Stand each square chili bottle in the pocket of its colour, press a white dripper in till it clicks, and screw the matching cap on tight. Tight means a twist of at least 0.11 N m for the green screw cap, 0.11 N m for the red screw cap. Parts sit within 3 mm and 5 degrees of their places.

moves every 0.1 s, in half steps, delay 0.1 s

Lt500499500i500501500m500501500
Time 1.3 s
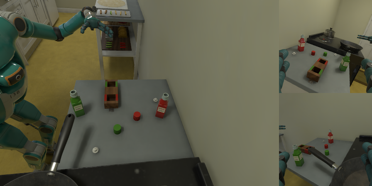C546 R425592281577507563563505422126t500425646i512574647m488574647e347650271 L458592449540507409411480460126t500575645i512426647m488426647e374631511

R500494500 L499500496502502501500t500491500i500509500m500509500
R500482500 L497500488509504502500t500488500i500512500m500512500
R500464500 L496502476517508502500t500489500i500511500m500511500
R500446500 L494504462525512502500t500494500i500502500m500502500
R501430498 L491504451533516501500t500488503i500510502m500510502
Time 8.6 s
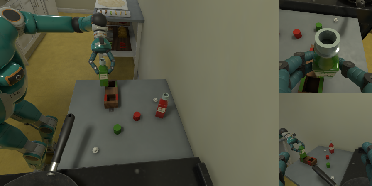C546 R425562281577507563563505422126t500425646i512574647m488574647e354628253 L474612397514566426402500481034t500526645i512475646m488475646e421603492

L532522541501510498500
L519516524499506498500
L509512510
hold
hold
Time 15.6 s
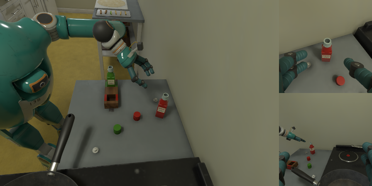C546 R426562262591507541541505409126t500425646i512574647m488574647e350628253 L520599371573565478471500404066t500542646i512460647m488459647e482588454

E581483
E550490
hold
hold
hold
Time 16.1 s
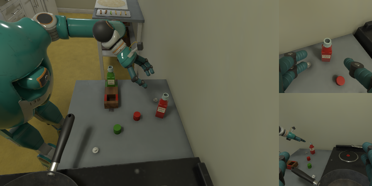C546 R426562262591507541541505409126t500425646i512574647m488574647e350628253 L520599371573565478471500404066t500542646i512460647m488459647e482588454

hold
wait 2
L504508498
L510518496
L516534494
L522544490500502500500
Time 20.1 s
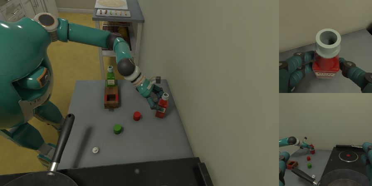C546 R426562262591507541541505409126t500425646i512574647m488574647e350628253 L541629364572565478471500404035t500527645i512475646m488475646e481603448

L500488500
L498478500
L492472500500498500500
L478466504500496500500
L462466508500492500500
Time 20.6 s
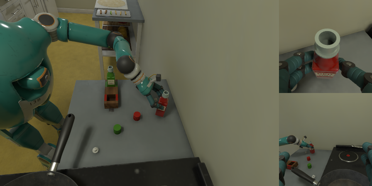C546 R426562262591507541541505409126t500425646i512574647m488574647e350628253 L540626364572566479472500404034t500526645i512475646m488475646e481601448

L442470514500488500500
L424474517500486500500
L412478519500482500500e504472498
L406480521500480500500e508444494
L404482521500480500500e508430488
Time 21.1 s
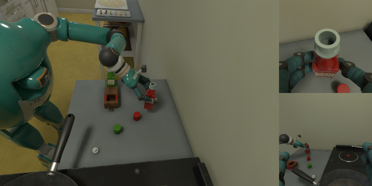C546 R426561262591507541541505409126t500425646i512574647m488574647e350628253 L523618368574565487483500401034t500526645i512475646m488475646e482597448

L402488523502480500500e506430478
L404488523502480500500e504430468
L404492521502480502500e504434462
L408496519500482502500e496424452
L414500517500484500500e490414448
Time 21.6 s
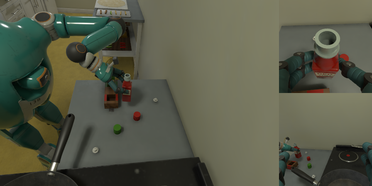C546 R426562262591507541541506409126t500425646i512574647m488574647e350628253 L497615374576565500501500400034t500526645i512475646m488475646e483579442

L432504517502486500500e488430452
L452508514502488502500e490456462
L474510508e492470478
L490508502e494478490
L496506500500498500500
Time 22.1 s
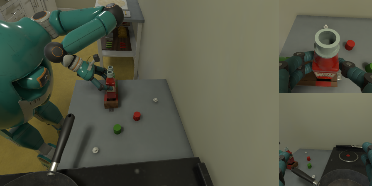C546 R426562262591507541541505409126t500425646i512574647m488574647e350628253 L481616378575565509511500401034t500526645i512475646m488475646e481563431

hold
hold
hold
hold
L500502502
L500508502
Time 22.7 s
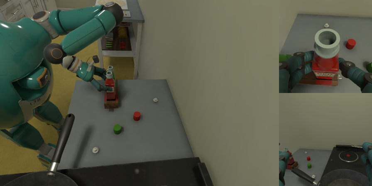C546 R426562262591507541541505409126t500425646i512574647m488574647e350628253 L480617378575565509512500401034t500526645i512475646m488475646e480562430

L500514502
L498522500
L498530500
L500532500
L500528500
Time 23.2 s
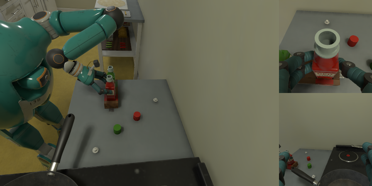C546 R426562262591507541541505409126t500425646i512574647m488574647e350628253 L480623378575565509512500401034t500526645i512475646m488475646e481566430

L500520500
L498512500
L498506500
hold
hold
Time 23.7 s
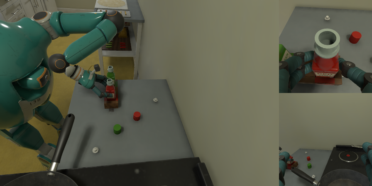C546 R426562262591507541541505409126t500425646i512574647m488574647e350628253 L480628378575565509512500401034t500526645i512475646m488475646e482570429

L500500500t500479493i500516495m500515495
Lt500493498i500505499m500505499
Lt500501500i500499500m500499500
Lt500502500i500498500m500498500
Lt500502500i500497500m500497500
Li500498500m500498500
Lt500503500i500496500m500496500
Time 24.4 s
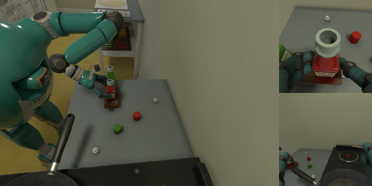C546 R426562262591507541541505409126t500425646i512574647m488574647e350628253 L480628378575565509512500401040t500529645i512472647m488472646e482570429

L496494500t500508500i500492500m500492500e496488494
L490484498t500507500m500493500e496474494
L480470498e490456488
L474458498500502502500t500495500i500505500m500505500e482436488
L474446498500506506500t500490500i500510500m500510500e476420502
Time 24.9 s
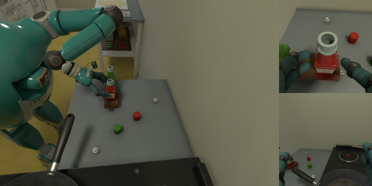C546 R426562262591507541541506409126t500425646i512574647m488574647e350628253 L477623378575565509512500401054t500536645i512465647m488465646e481564427

L480434496500510510500t500497500i500503500m500503500e468402528
L486432490500516516500t500488497i500510498m500509498e468414548
L492438482500520520500t500498500i500501500m500501500e478448556
L500450464500522524500t500490498i500508498m500508498e490478544
L504468446500524524500t500501502i500501501m500501501e498496520
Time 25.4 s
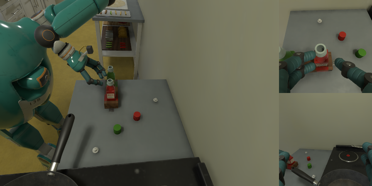C546 R426561262591507541541505409126t500425646i512574647m488574647e350628253 L473606374567575499498500400034t500525644i512474646m488474646e473543435

L507484430502526524500t500493499i500506499m500505499e502504494
L505492418504528524500t500503501i500499501m500499501e506512472
L505498414504526524500
L505500414506526524500
L505502414506526522500t500502501
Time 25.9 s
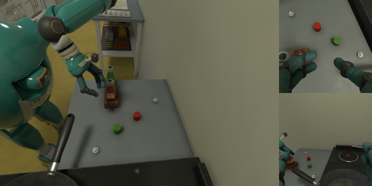C546 R426562262591507541541505409126t500425646i512574647m488574647e350628253 L473603353545588488474500404031t500524645i512477646m488476646e474545431

L505506416506526522500
L505518422508528522500
L503532430510528520500
L502546438510526520500
L504560444512526520500
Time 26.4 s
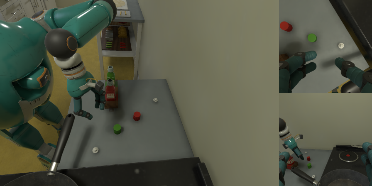C546 R426562262591507541541505409126t500425646i512574647m488574647e350628253 L474608332523597487450500413032t500525646i512476646m488476646e475553415

L504568448512526520500
L502570450512526518500
L502564456512524516500
L502554464512520512500
L500538474508514508500
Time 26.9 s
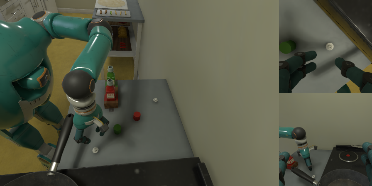C546 R426562262591507541541505409126t500425646i512574647m488574647e350628253 L474626319503600497431500427032t500525646i512476646m488476646e472568397

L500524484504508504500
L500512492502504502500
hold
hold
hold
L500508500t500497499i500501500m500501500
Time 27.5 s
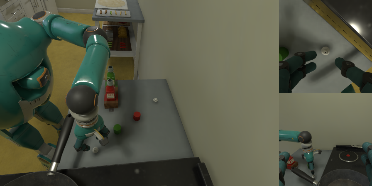C546 R426562262591507541541505409126t500425646i512574647m488574647e350628253 L474631316499600500427500431032t500525646i512476646m488476646e469572390

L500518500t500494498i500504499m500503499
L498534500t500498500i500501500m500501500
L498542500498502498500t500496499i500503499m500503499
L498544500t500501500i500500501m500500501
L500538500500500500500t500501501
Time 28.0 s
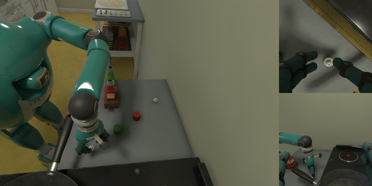C546 R426562262591507541541506409126t500425646i512574647m488574647e350628253 L474639316500600499427500432026t500521645i512479646m488478646e469576391

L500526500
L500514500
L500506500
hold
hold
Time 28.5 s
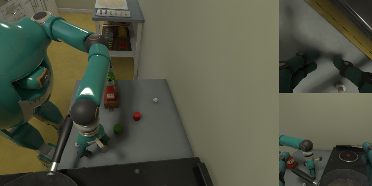C546 R426562262591507541541505409126t500425646i512574647m488574647e350628253 L474644316500600500427500432028t500523646i512478647m488478647e469579390

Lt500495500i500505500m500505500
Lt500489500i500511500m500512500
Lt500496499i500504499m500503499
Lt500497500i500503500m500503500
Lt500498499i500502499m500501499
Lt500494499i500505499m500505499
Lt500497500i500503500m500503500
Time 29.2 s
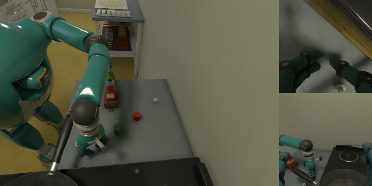C546 R426562262591507541541505409126t500425646i512574647m488574647e350628253 L474644316500600500427500432014t500515645i512485647m488484647e469579390

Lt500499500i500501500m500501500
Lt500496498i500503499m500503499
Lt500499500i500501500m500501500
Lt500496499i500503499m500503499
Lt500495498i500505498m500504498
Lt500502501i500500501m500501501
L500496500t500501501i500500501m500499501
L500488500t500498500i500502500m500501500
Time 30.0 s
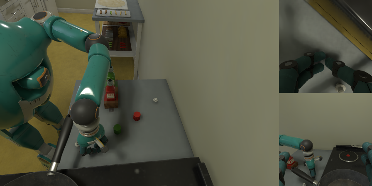C546 R426562262591507541541505409126t500425646i512574647m488574647e350628253 L474644316500600500427500432000t500508643i512492645m488491645e469579390

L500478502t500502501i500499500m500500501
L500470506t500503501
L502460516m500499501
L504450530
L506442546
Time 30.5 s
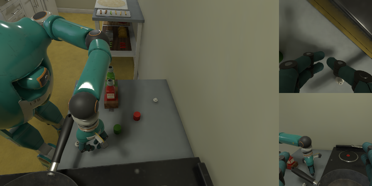C546 R426562262591507541541505409126t500425646i512574647m488574647e350628253 L474637318500600500427500432004t500511645i512490646m488490647e470575393

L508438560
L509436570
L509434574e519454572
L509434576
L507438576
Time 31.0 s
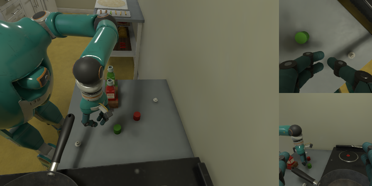C546 R426562262591507541541505409126t500425646i512574647m488574647e350628253 L476620334501600499427500432005t500512645i512490646m488489647e477565409

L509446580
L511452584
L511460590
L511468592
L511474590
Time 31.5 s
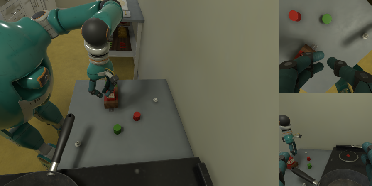C546 R426562262591507541541506409126t500425646i512574647m488574647e350628253 L479606357501600499427500432005t500512645i512490646m488489647e479557432

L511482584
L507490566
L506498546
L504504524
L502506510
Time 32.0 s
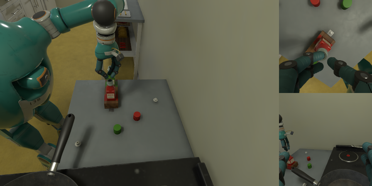C546 R426562262591507541541505409126t500425646i512574647m488574647e350628253 L481601377500600499427500432005t500512645i512490646m488489647e478557451

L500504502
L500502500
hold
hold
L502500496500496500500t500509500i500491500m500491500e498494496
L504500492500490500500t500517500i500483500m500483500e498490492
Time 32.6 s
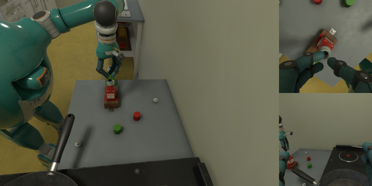C546 R426562262591507541541505409126t500425646i512574647m488574647e350628253 L481602378500600500427500432005t500512645i512490646m488489647e477557452

L504500486500484500500t500524500i500476500m500476500
L506498480500478500500t500526500i500473500m500473500
L510500474500470500500t500527500i500472500m500472500
L512500470500466500500t500528500i500471500m500471500
L512500468500464500500t500528500i500471500m500471500
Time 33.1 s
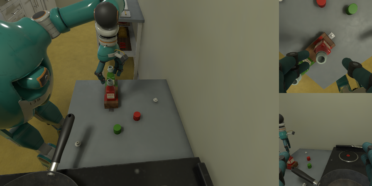C546 R426562262591507541541505409126t500425646i512574647m488574647e350628253 L483602374500600500440500420067t500543646i512459647m488459647e478556448

L512500468500462498500t500521500i500479500m500477499
L512500468500462498500i500485499m500486499
L512500468500462500500t500507499m500494499
L512500468500462500500
L510502468500462500500
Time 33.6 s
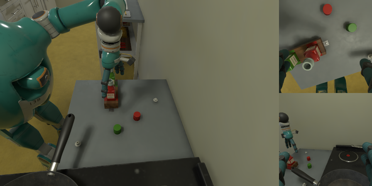C546 R426562262591507541541505409126t500425646i512574647m488574647e350628253 L487602365500600500472500404126t500573646i512427646m488427647e478555439

L508504466500462500500
L506506466500462500500
L504508464500462498500
L504512464500462498500
L502514464500464500500
